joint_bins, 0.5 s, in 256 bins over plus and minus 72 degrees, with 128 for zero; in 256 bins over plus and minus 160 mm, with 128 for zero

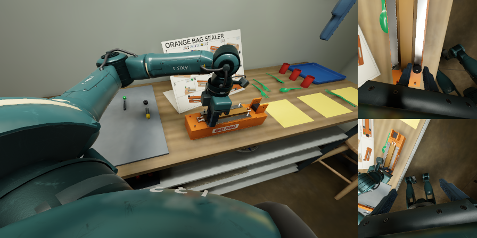R joints 149 14 -119 76 -34 98 -129, 411 -65 384, 0 0 -100, 0 -100 0, 110. L joints 82 38 -78 107 -94 99 18, 436 140 88, 0 0 -100, -76 -65 0, 29. Torso joints 326. Base. Head 34 46. Camera 96 46 435, 57 39 -72, 57 -82 0

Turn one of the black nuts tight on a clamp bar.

128 127 128 126 128 130 127 255 131 128 126 128 131 128 228 67 123 128 128 128 128 128
